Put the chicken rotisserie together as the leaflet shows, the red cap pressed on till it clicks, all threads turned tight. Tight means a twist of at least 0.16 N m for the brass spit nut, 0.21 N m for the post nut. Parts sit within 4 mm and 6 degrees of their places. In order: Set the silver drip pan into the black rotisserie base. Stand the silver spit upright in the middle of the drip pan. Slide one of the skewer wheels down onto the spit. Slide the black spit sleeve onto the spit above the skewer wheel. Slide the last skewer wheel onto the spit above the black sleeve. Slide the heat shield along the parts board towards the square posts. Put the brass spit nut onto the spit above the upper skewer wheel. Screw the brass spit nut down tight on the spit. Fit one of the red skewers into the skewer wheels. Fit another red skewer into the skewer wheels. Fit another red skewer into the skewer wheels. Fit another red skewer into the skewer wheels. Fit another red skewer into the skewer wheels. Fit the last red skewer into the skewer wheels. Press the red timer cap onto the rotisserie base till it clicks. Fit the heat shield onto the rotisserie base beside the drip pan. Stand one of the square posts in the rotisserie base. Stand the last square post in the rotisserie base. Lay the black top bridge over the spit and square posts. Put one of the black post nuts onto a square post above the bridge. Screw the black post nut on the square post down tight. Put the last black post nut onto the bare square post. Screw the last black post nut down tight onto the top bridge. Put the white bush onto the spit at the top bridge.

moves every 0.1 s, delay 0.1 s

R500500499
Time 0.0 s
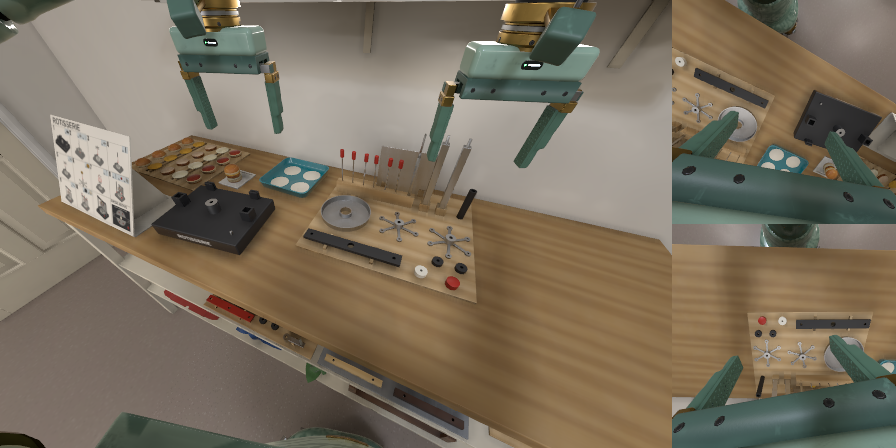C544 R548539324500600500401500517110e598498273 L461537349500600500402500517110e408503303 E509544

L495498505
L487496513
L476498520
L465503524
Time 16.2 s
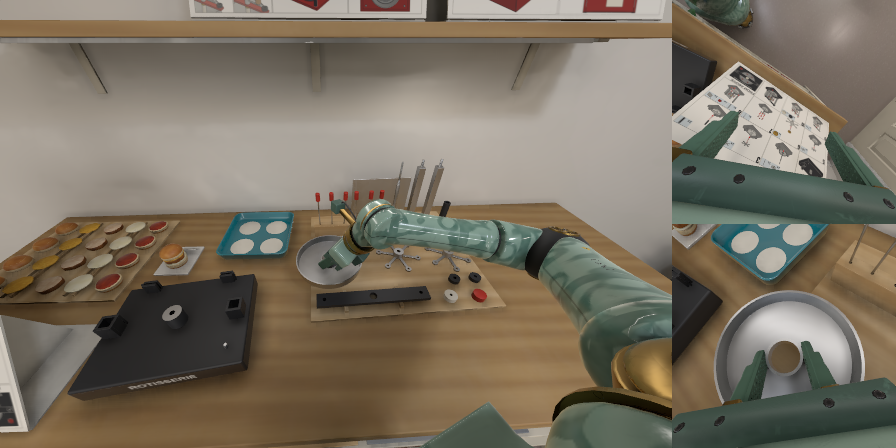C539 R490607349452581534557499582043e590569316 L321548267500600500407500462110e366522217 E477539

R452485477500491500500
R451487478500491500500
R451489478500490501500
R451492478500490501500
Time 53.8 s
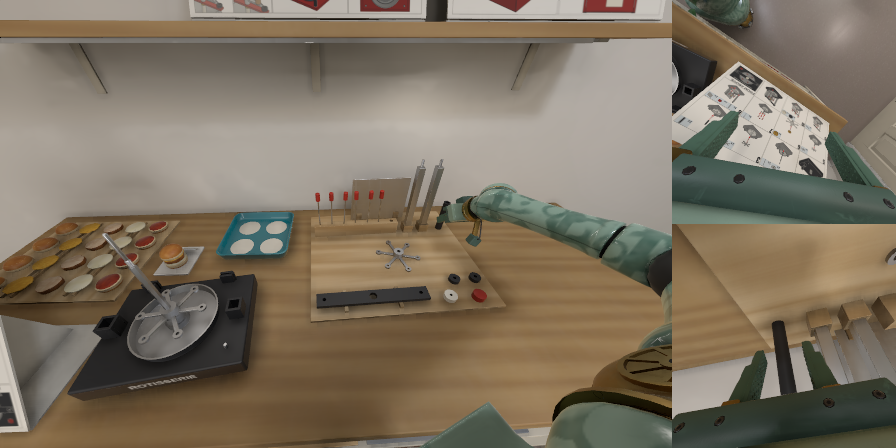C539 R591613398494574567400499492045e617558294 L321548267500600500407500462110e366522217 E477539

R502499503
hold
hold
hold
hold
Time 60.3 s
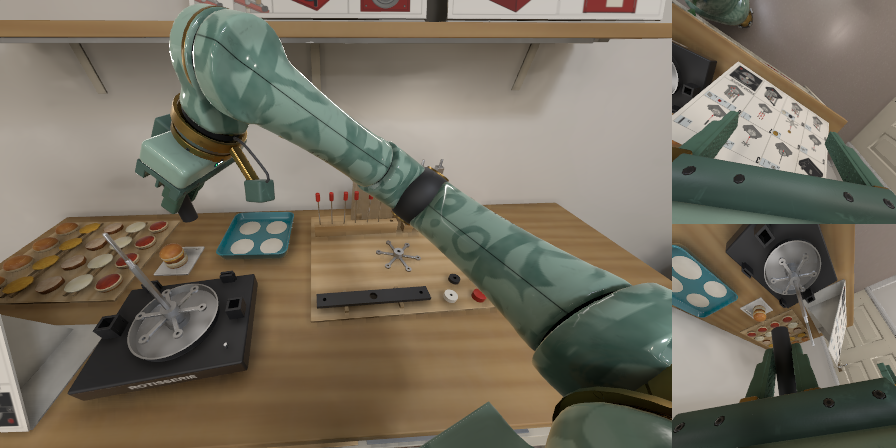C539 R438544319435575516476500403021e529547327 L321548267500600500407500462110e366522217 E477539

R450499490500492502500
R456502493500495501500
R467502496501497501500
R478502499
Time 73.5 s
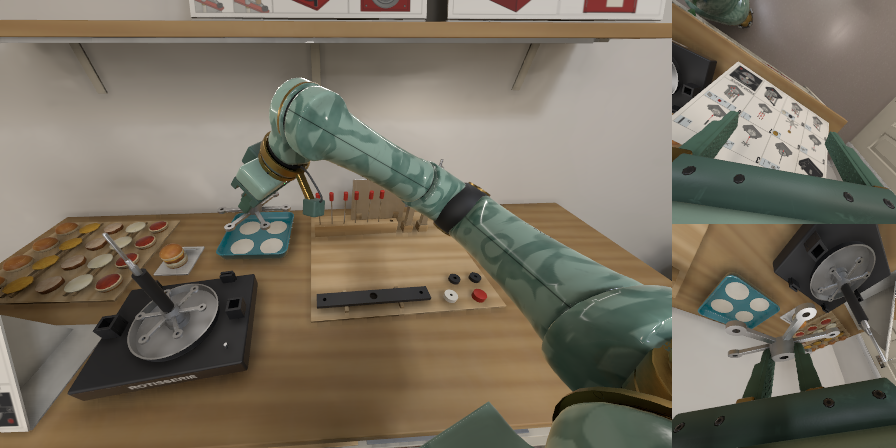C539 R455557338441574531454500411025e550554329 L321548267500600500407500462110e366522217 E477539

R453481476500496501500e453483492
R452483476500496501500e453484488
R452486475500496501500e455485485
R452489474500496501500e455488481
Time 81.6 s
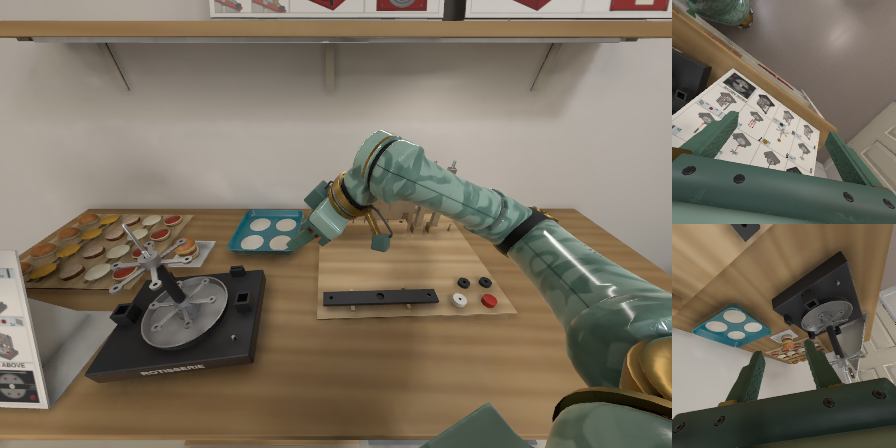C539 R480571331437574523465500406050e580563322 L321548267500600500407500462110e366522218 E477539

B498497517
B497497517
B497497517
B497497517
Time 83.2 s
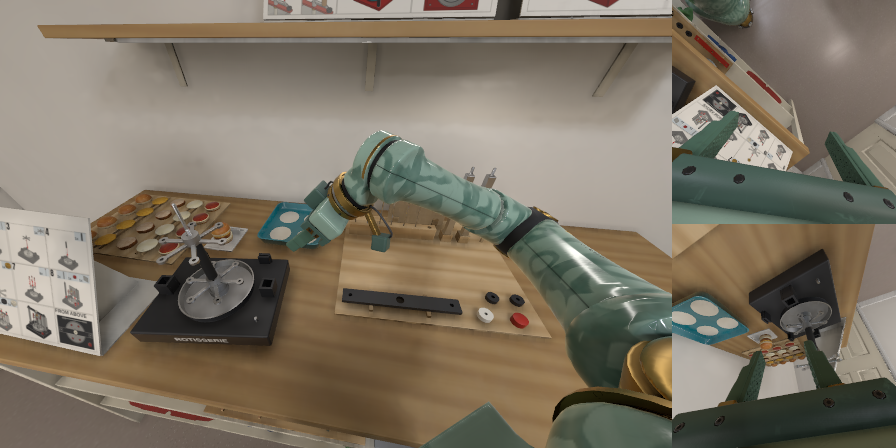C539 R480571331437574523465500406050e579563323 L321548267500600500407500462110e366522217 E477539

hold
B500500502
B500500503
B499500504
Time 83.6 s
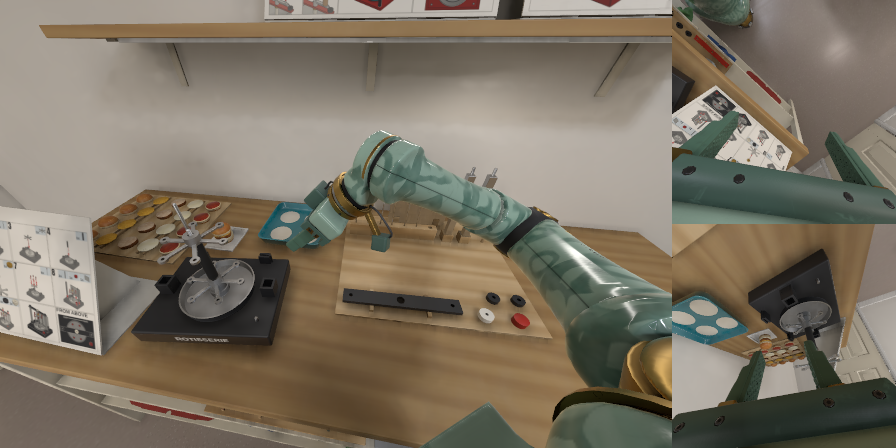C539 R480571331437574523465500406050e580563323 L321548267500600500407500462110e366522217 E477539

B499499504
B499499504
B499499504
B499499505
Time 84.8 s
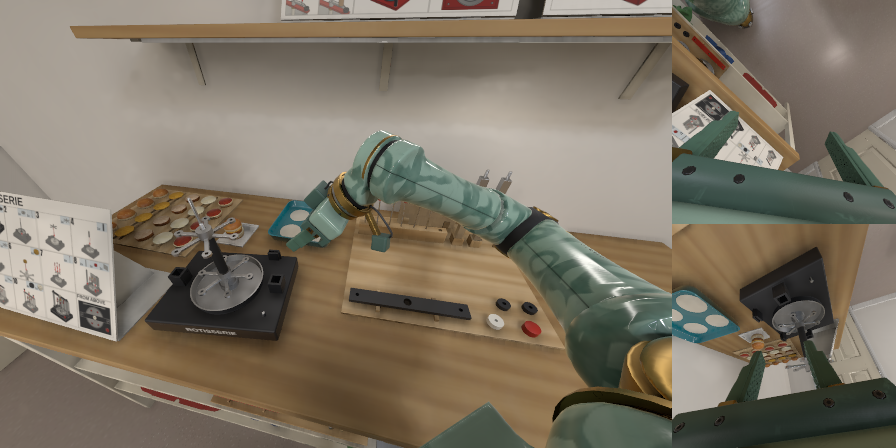C539 R480571331437574523465500406050e580563323 L321548267500600500407500462110e366522217 E477539

B498498509
B498498509
B499498509
B499498509
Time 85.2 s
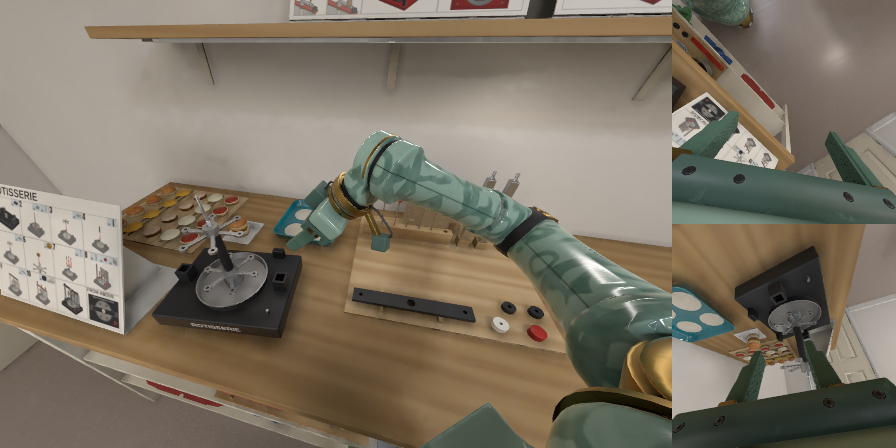C539 R480571331437574523465500406050e580563323 L321548267500600500407500462110e366522218 E477539

B498499509
B498499509
B499498509
B499498509
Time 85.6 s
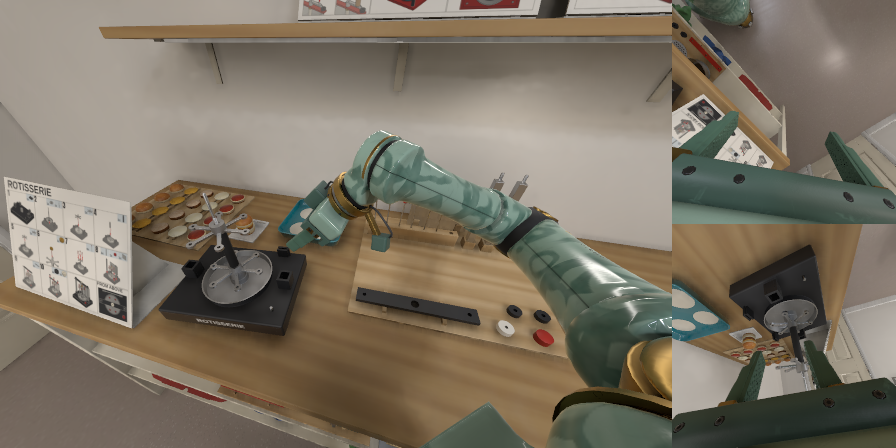C539 R480571331437574523465500406050e580563323 L321548267500600500407500462110e366522218 E477539

B498498509
B498499508
B499499508
B499498508
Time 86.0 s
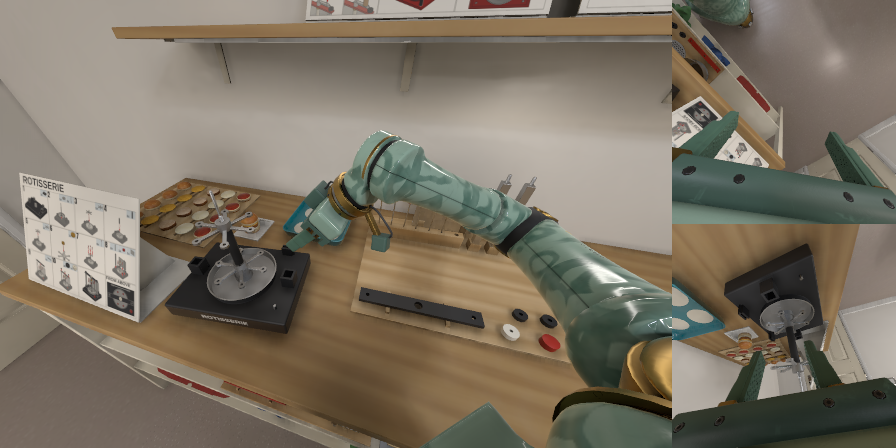C539 R480571331437574523465500406050e580563323 L321548267500600500407500462110e366522218 E477539

B499498508
B498499508
B498499508
B499499507
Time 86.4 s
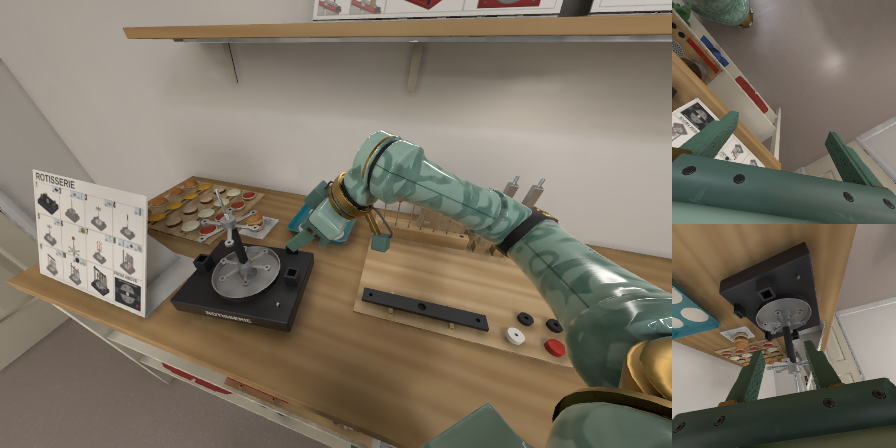C539 R480571331437574523465499406050e580563323 L321548267500600500407500462110e366522217 E477539

B499499506
B499499506
B499498506
B499499505
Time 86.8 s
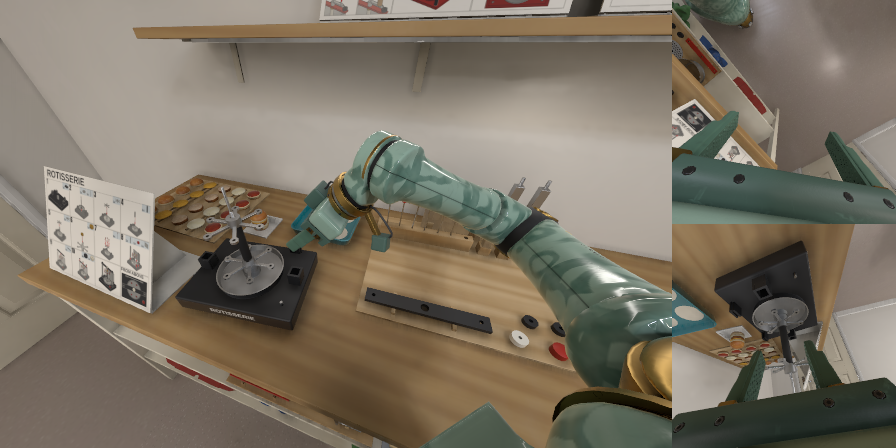C539 R480571331437574523465500406050e580563323 L321548267500600500407500462110e366522217 E477539

B499499505
B500499504
B500499504
B499500503
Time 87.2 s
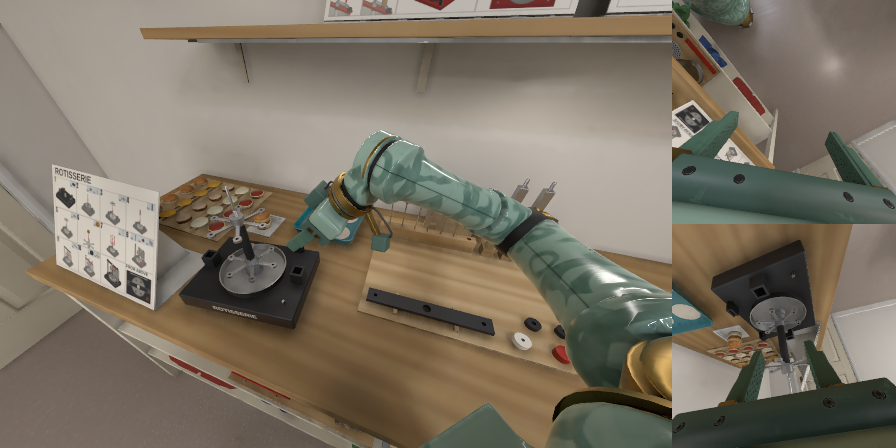C539 R480571331437574523465500406050e580563323 L321548267500600500407500462110e366522217 E477539

hold
B500500501
B500499502
hold
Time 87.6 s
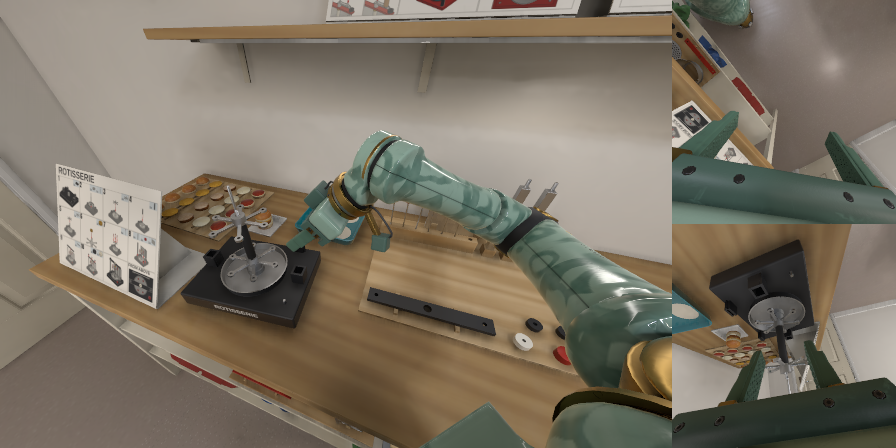C539 R480571331437574523465500406050e580563323 L321548267500600500407500462110e366522217 E477539

hold
B500500502
B499500504
B499499506
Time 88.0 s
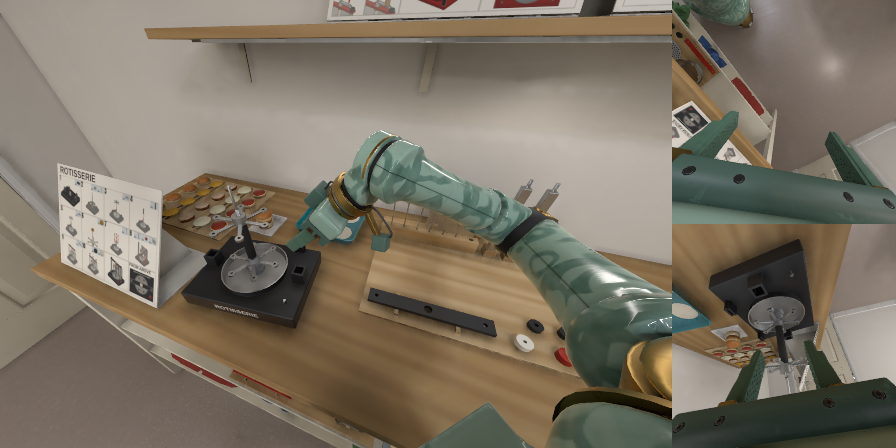C539 R480571331437574523465500406050e580563323 L321548267500600500407500462110e366522217 E477539

B499498508
B498498510
B498498511
B498498513
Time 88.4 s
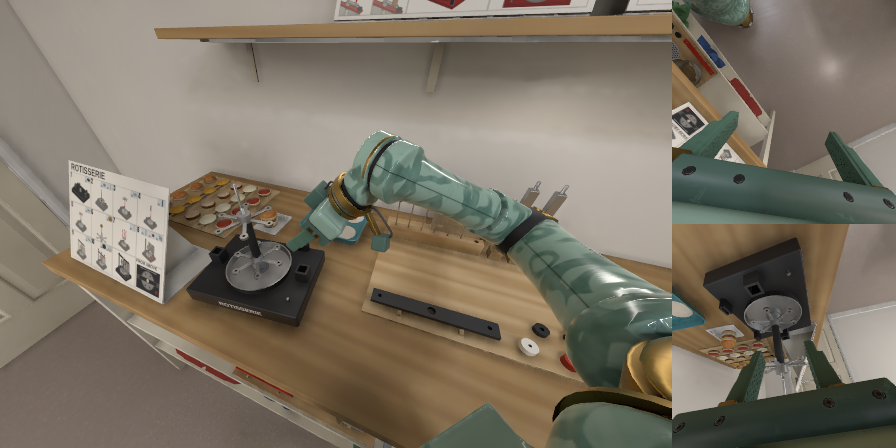C539 R480571331437574523465500406050e580563322 L321548267500600500407500462110e366522217 E477539

B498497514
B497497515
B497497516
B497497517
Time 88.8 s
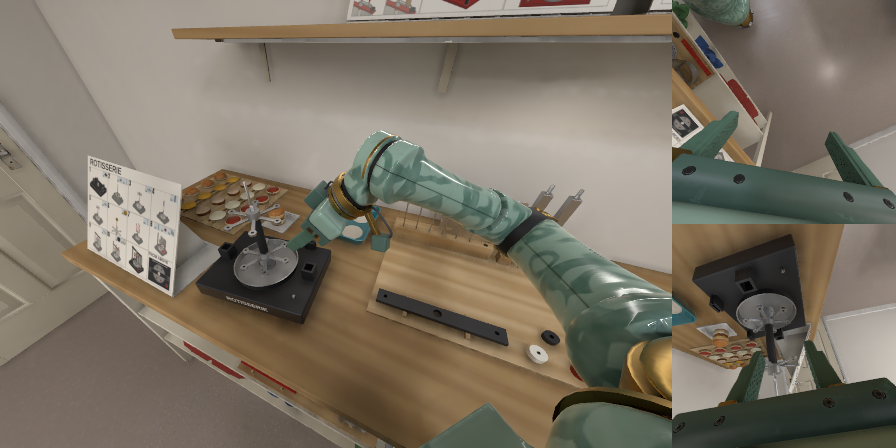C539 R480571331437574523465500406050e580563322 L321548267500600500407500462110e366522218 E477539

B497497518
B497497518
B497497517
B498497517
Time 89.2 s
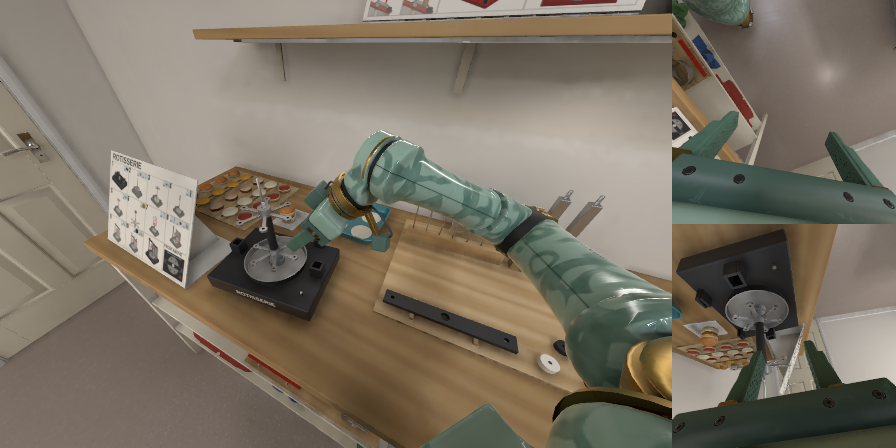C539 R480571331437574523465500406050e580563322 L321548267500600500407500462110e366522218 E477539

B498497517
B497497516
B497497515
B498497513
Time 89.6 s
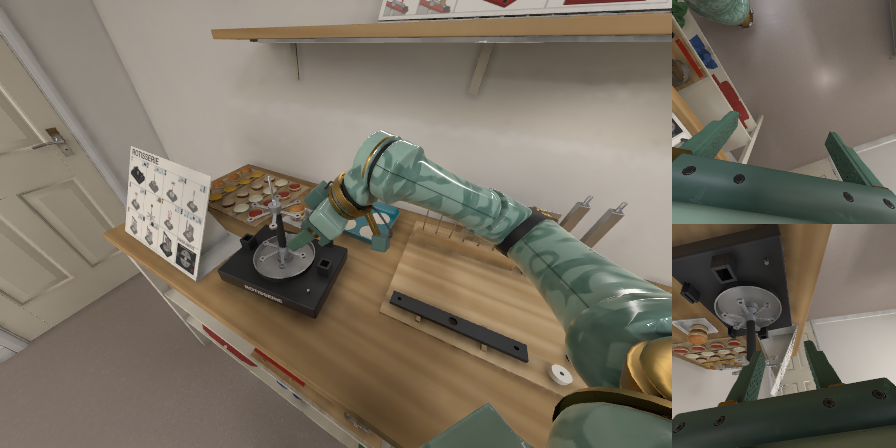C539 R480571331437574523465500406050e580563322 L321548267500600500407500462110e366522218 E477539

B498497512
B498498511
B498499509
B499499507
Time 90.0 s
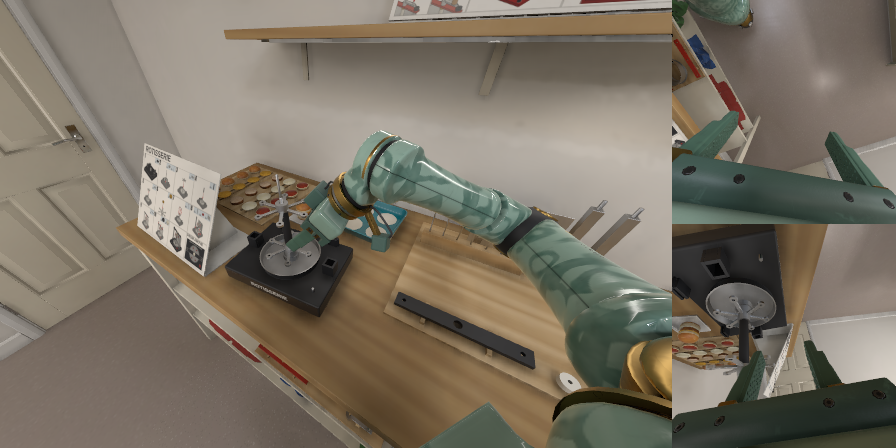C539 R480571331437574523465500406050e580563323 L321548267500600500407500462110e366522217 E477539

B499499506
hold
B500499502
B500499502
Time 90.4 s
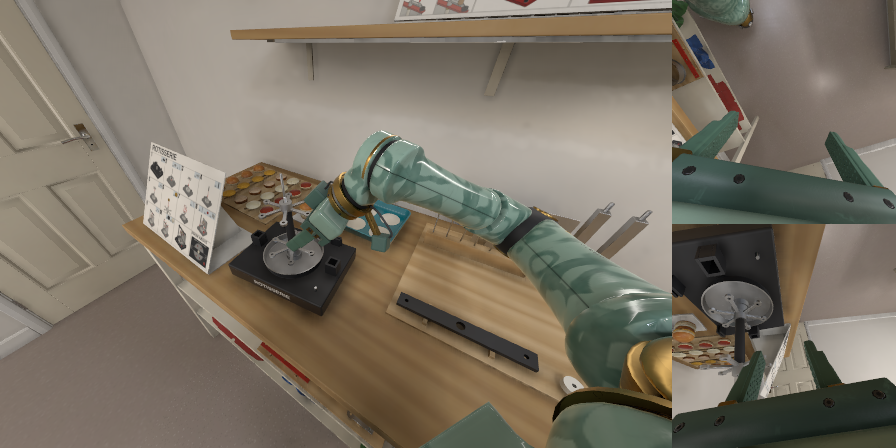C539 R480571331437574523465500406050e579563323 L321548267500600500407500462110e366522217 E477539

B499499505
B498499509
B498498513
B498497515
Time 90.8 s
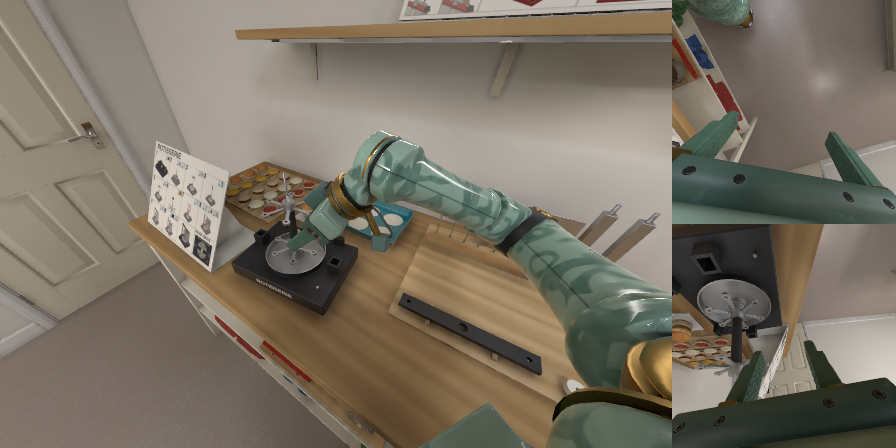C539 R480571331437574523465500406050e580563322 L321548267500600500407500462110e366522218 E477539

B497497515
B497497514
B498498513
B499498510
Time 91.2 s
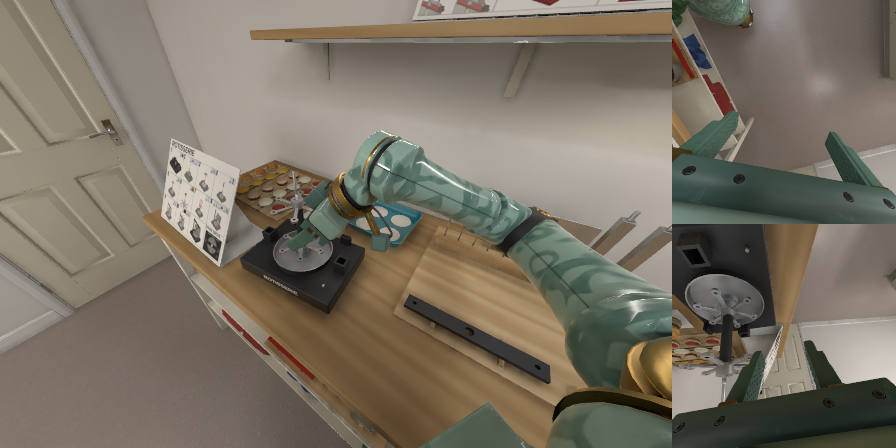C539 R480571331437574523465500406050e580563323 L321548267500600500407500462110e366522218 E477539

hold
hold
hold
hold
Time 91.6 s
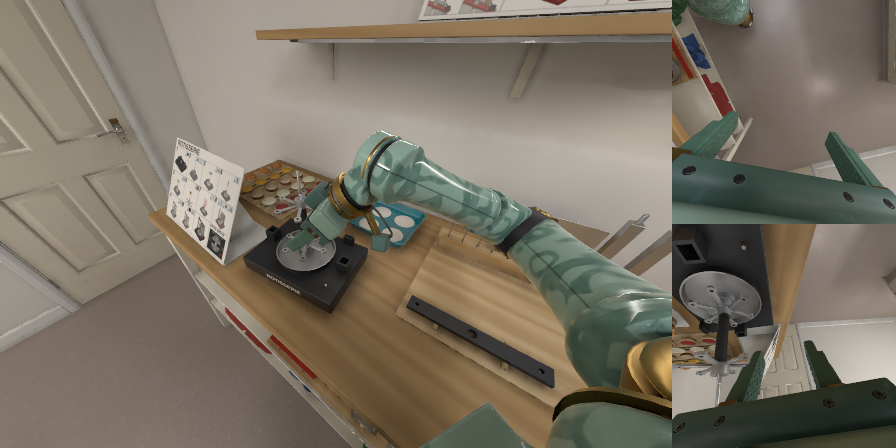C539 R480571331437574523465500406050e579563323 L321548267500600500407500462110e366522217 E477539

hold
E492500
E468500
E436499
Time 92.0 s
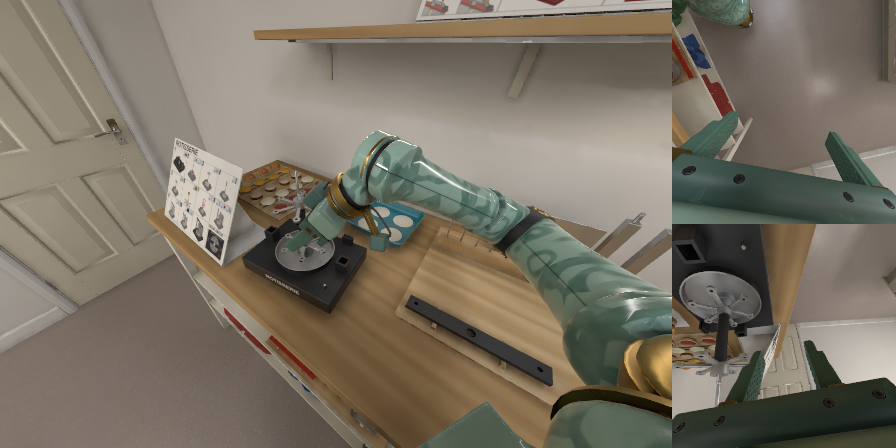C539 R479571331437574522466500406050e578563324 L321548264500600500408500461110e366522215 E477539

E406498
E390497
E393497
E415497
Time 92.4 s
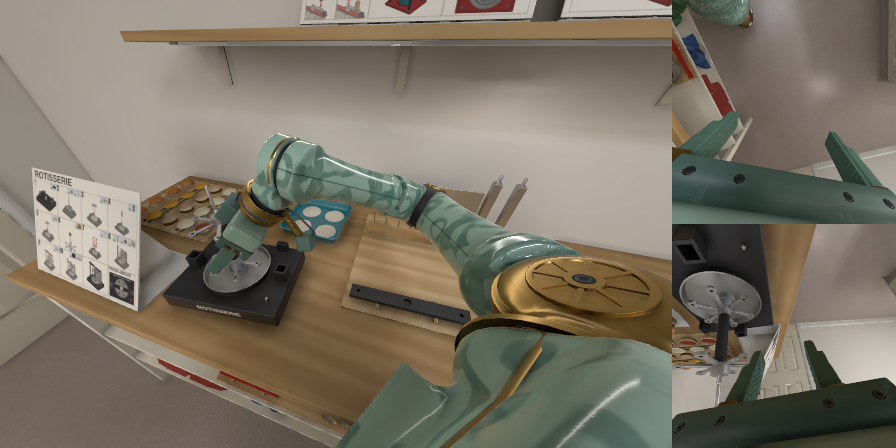C538 R442571316433574497504500400050e537563347 L321548195500600500429500429110e381522167 E455538

E448498
hold
hold
hold
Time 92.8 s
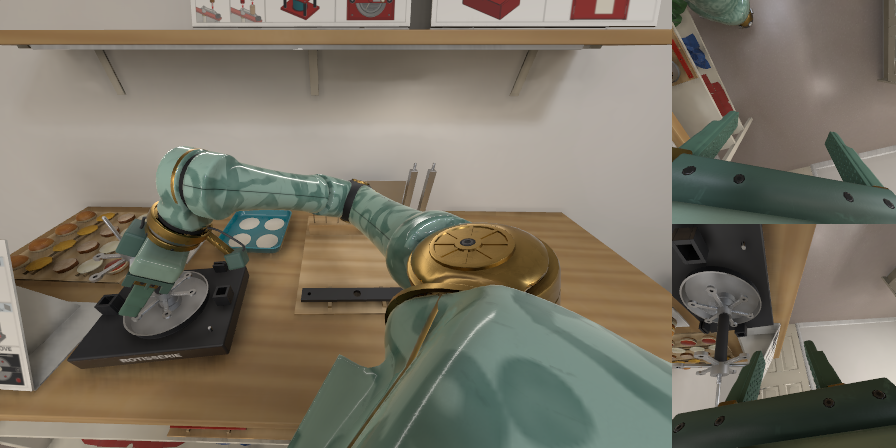C538 R424571301435574482527500404050e508563353 L334548155500600500448500415110e399522142 E441538

hold
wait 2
R509497507
R518496516500500498500
R528496527500501494500
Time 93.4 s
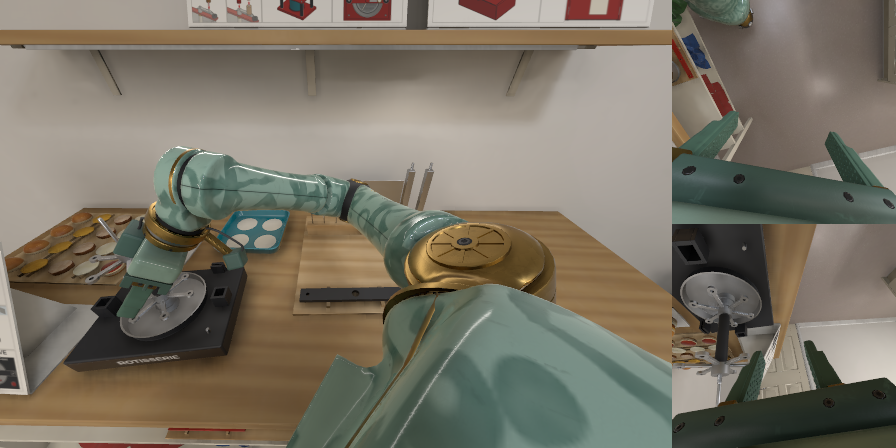C538 R425571302436574481527500404050e510563354 L334548154500600500448500414110e400522141 E441538

R534497536500501489500
R536499540500501486500
R537501542500501484500
R537502542501501484500
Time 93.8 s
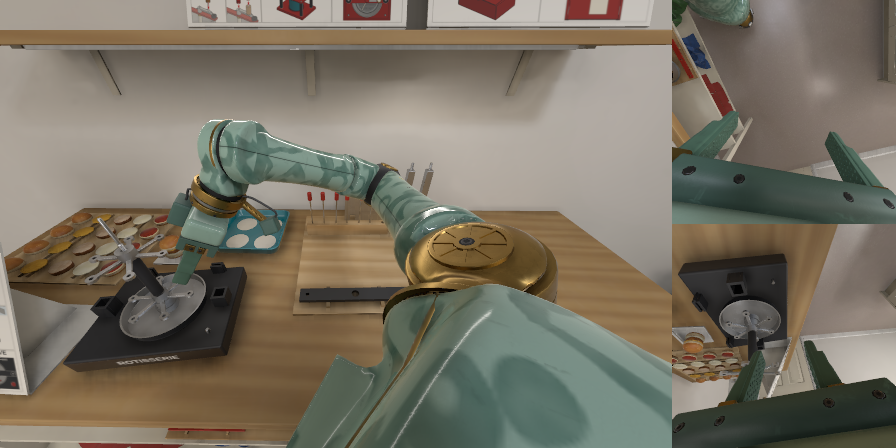C538 R438570315446582482526496403050e525555358 L334548154500600500448500414110e399522141 E441538

R536502543501502484500
R536502544501502484500
R536503544502502484480
R536503544502502484500
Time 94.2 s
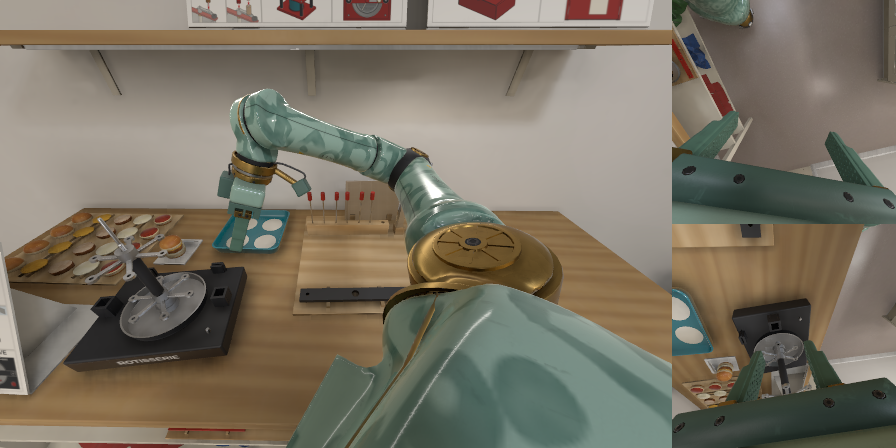C538 R453571334466593484522491403050e537548359 L334548154500600500448500414110e400522141 E441538

R536503545502502483500
R536503545502502483500
R535504545503502484500
R535504545503502484500
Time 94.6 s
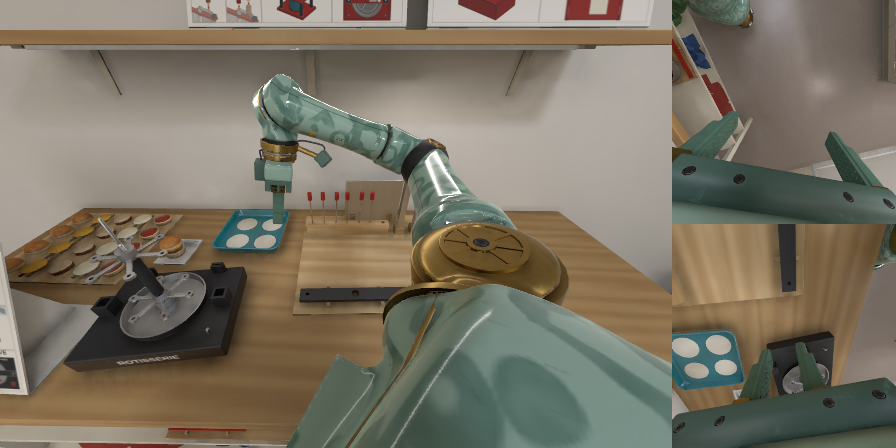C538 R469572352488598486517488402030e543544358 L334548154500600500448500414110e400522141 E441538

R536504545503502484500
R535504545503502484500e502488500
R535504545504502484500e500486500
R535504545504502484500e498486500 Le500499500
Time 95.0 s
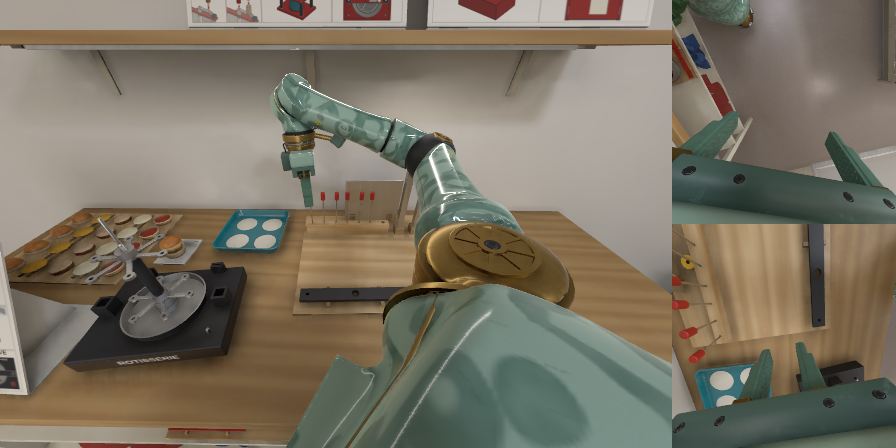C538 R484574371510599489512488401030e545540358 L334548154500600500448500414110e400522141 E441538

R535505545504501484500e495488501
R535505545505501484500e492489501 Le501499500
R535504545505502484500e489491501
R535505545505502484500e486493502 Le501499500
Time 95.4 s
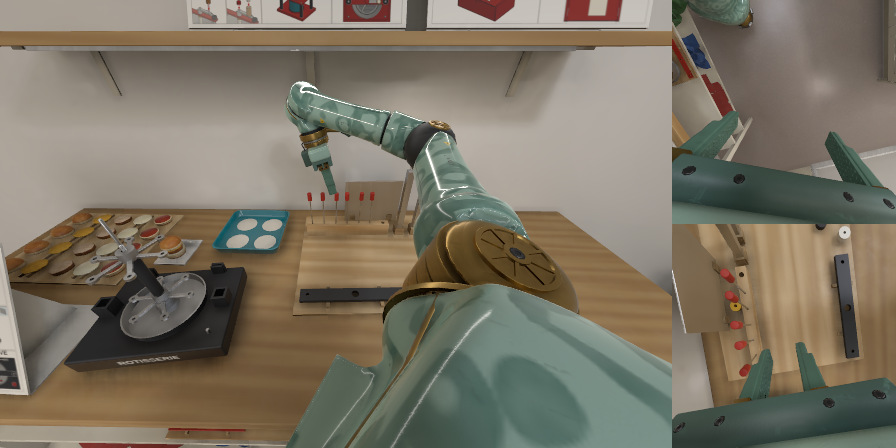C538 R498576390531595493507491401030e543535358 L334548154500600500448500414110e400522141 E441538

R534505545506501484500e482496502
R534506545506501484500e479500502
R534507544506501485500e474503503
R531508540505501487500e472508501
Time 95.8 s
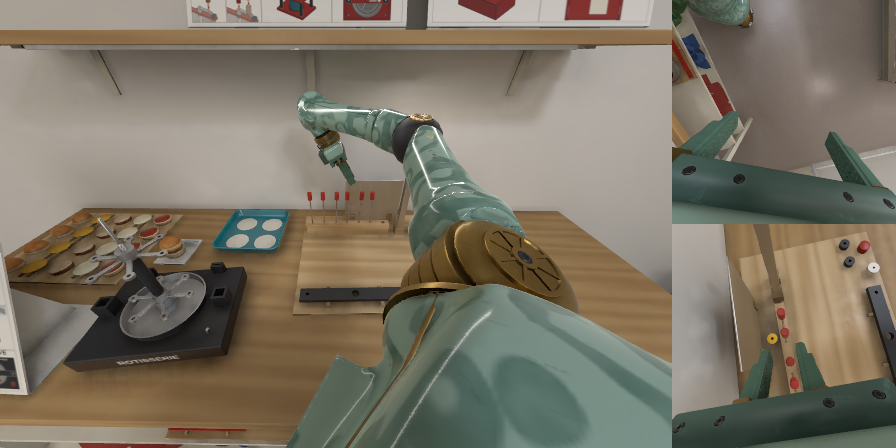C538 R513579409552586497502496400030e536533359 L334548154500600500448500415110e400521141 E441538

R526509534505500490500 Le500503500
R519510525503499494500
R513509516
R506504508
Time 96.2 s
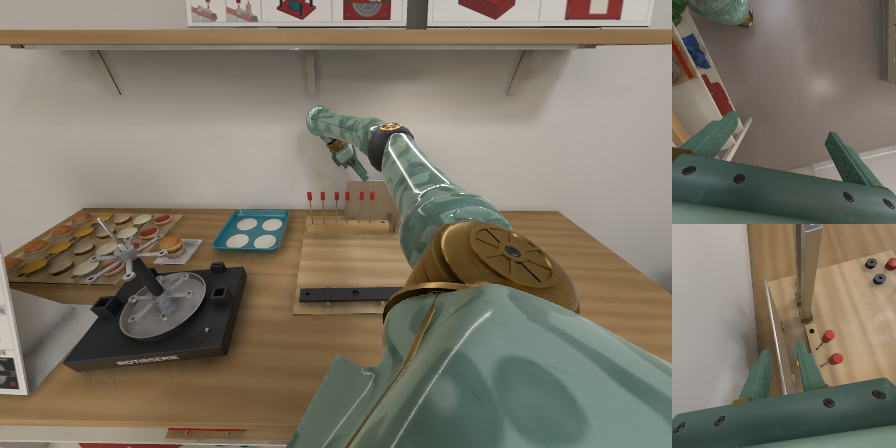C538 R524583423563578500500500400030e525538359 L334548154500600500448500414110e400522141 E441538

R502501503
hold
hold
hold
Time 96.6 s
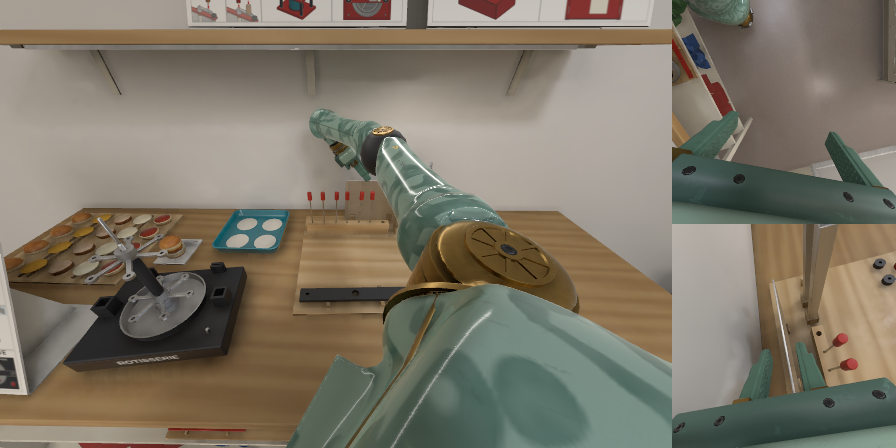C538 R526584425564577501501500400030e522539359 L334548154500600500448500414110e400522141 E441538

hold
R506506499
R512513499
R516516499
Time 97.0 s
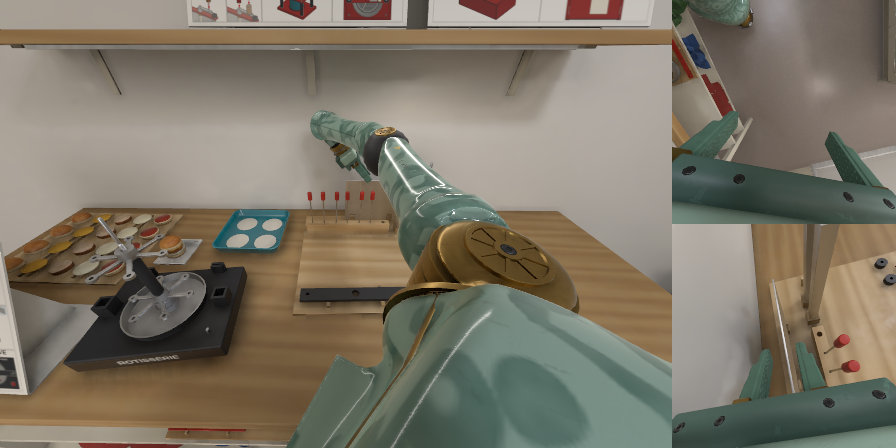C538 R528586425564577501501501400030e524539359 L334548154500600500448500414110e400522141 E441538

R515516500
R513514500
R510511500
R506506499
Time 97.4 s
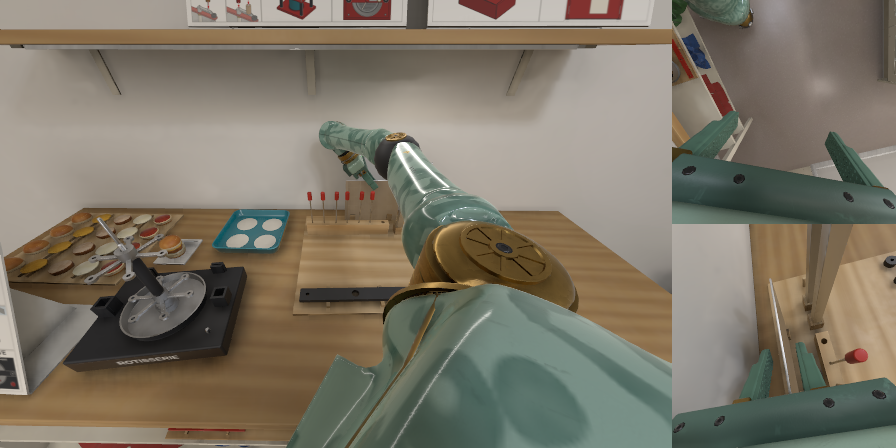C538 R533593425564577501501501400030e530542359 L334548154500600500448500414110e400522141 E441538

hold
hold
R500500500501500500470
hold
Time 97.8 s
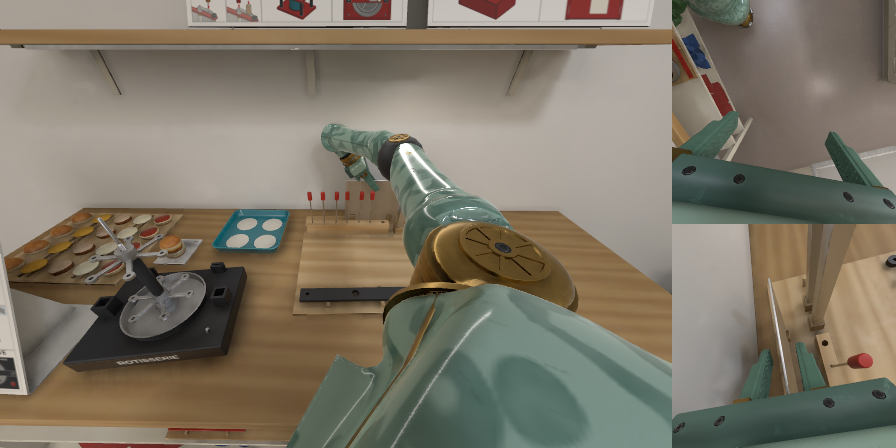C538 R534594425564577501501501400030e531542359 L334548154500600500448500414110e400522141 E441538

R501499500500500500500
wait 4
R500499499
hold
hold
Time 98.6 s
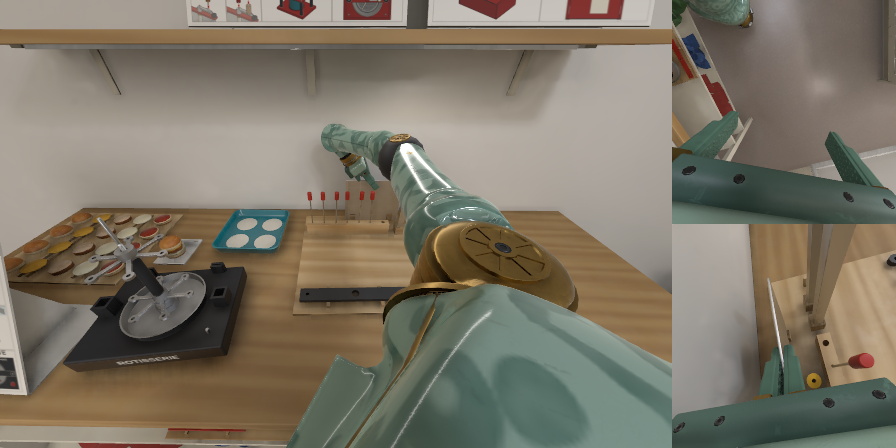C538 R534594425564577502501501400003e532542359 L334548154500600500448500414110e400522141 E441538

R507498499
R514497499
R523497499
R528498500
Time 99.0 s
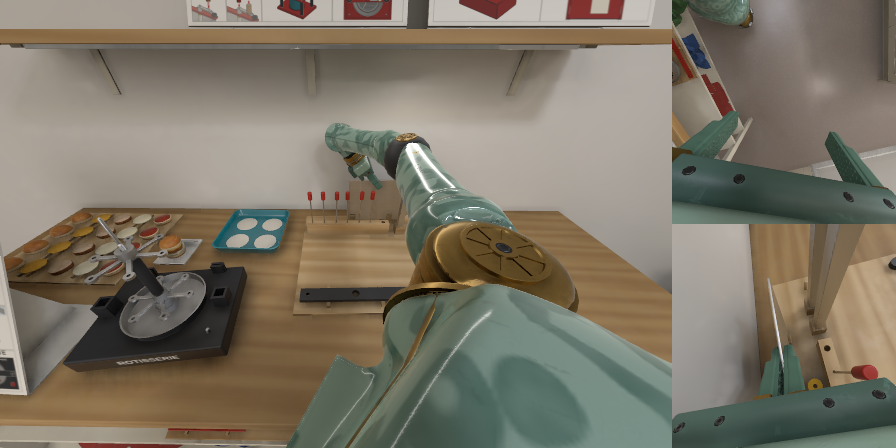C538 R538593425564577502501501400003e535542359 L334548154500600500448500414110e400522141 E441538

R530498500
R530498500
R529498500
R529499500
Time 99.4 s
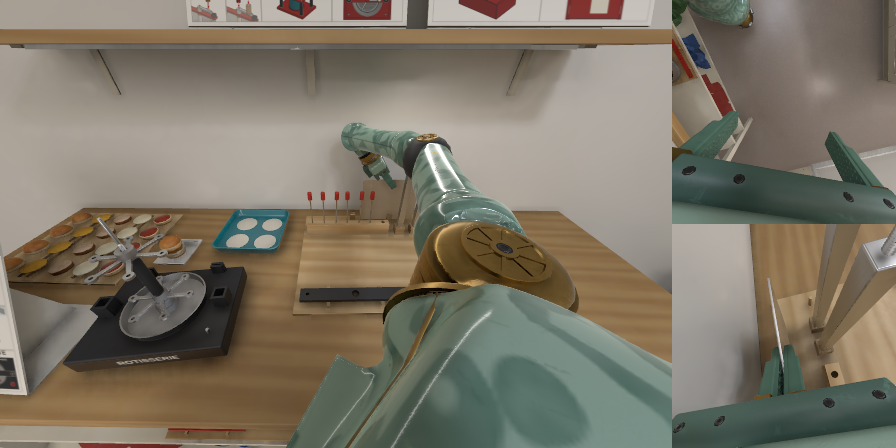C538 R551593425563577502502501400003e544542358 L334548154500600500448500414110e400522141 E441538

R530499499
R530499499
R529498500
R528499500
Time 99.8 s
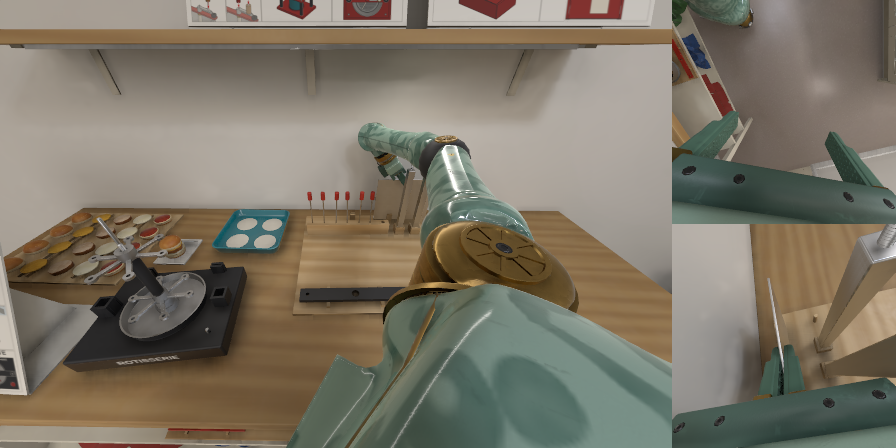C538 R564593425563577502501501400003e552542356 L334548154500600500448500414110e400522141 E441538

R523500500
R518500500
R510500499
hold
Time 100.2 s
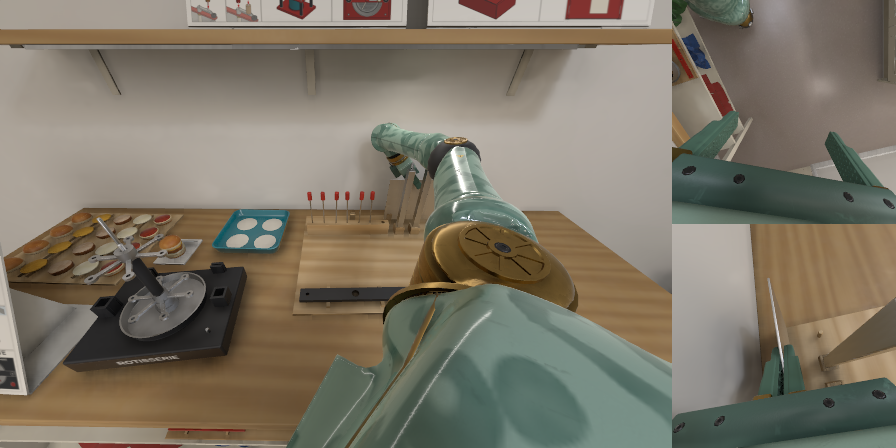C538 R573594425563577502501501400003e556543354 L334548154500600500448500414110e400522141 E441538

hold
hold
R500499500499500500527
hold
R500499499
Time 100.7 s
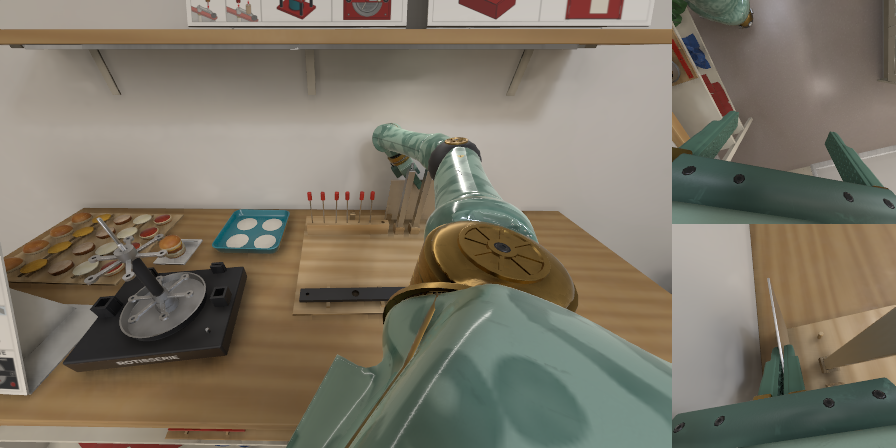C538 R573594425564577501501501400017e556543354 L334548154500600500448500414110e400522141 E441538

hold
R496495500
R488486500
R477479499
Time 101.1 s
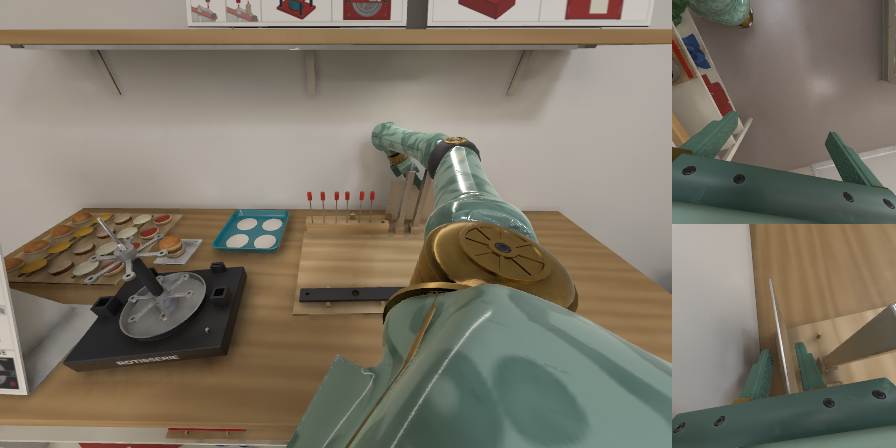C538 R571592425564577501501501400030e556543355 L334548154500600500448500414110e399522141 E441538

R467478498
R460479498e482492505
R455479497e476490507
R456485496500496501508e485491504
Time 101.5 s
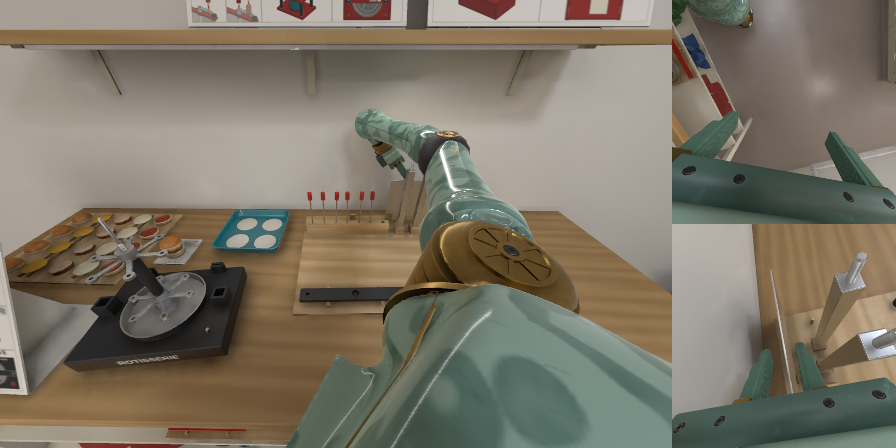C538 R557583425563577502501501400030e551540356 L334548154500600500448500414110e400522141 E441538

R460496495500487504500
R468506495498478507500
R476511497497472509500
R482514498496469510500
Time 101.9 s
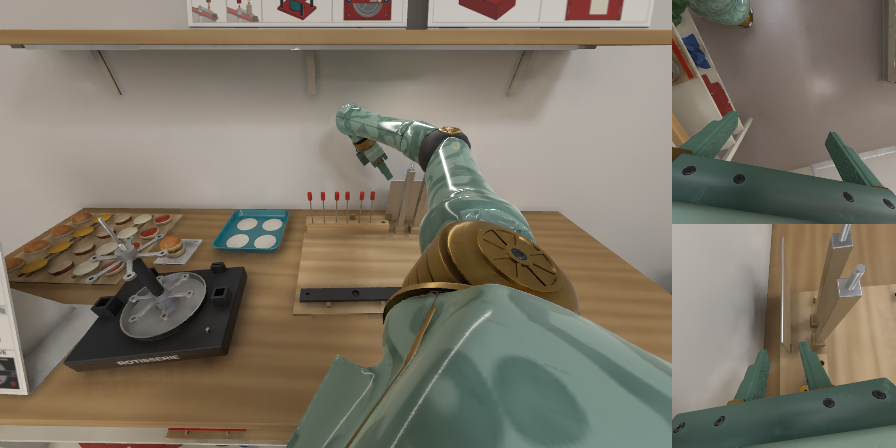C538 R540582423556581515524501403038e551538356 L334548154500600500448500414110e400522141 E441538

R483515498495467510500
R484516498494467510500
R485517498493467509500
R485517497492467508500
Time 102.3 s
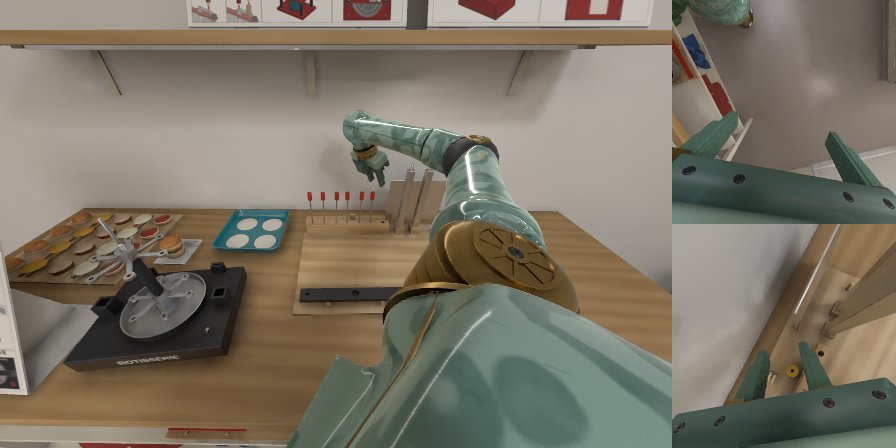C538 R533589422533590530567500425038e562541352 L334548154500600500448500414110e400522141 E441538

R486517496491467507500
R487517496490468506500
R489518496490468505500
R490518496490467503500
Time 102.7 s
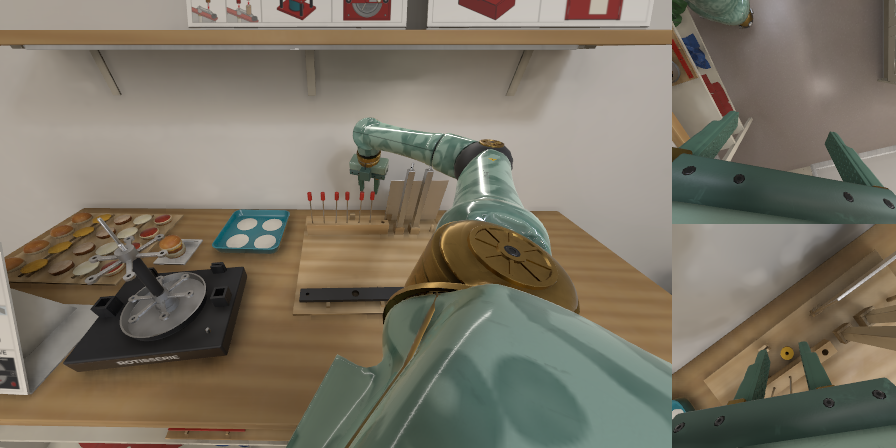C538 R527596421510596527594500465038e567542349 L334548154500600500448500414110e400522141 E441538

R491518495490467502500
R492518495489467500500
R494519495489467499500
R495521496490468498500
